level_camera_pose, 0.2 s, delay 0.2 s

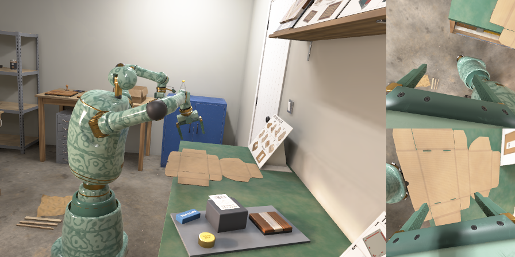R 38 437 1605, 33 94 10, 94 -34 8, 110. L -188 410 2073, 0 100 0, -1 0 -100, 110. Base. Camera 632, 2 24 97, 100 -10 0
R510609651533594510594466508110 L453602768500600500499500400110 B500500500

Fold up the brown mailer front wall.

R504613641513599501599487502110
